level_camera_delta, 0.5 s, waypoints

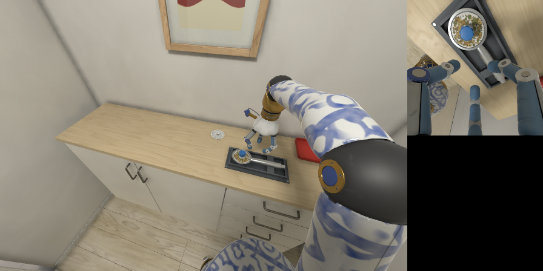R 228 456 413, 0 100 -1, 99 0 13, 48, tips 0 -35 146, 27 15 146, -27 15 146. Base. Camera 595, 0 69 72, 100 0 0

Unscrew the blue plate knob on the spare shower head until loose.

R455518534501594500499t500502500i501501501m499501501
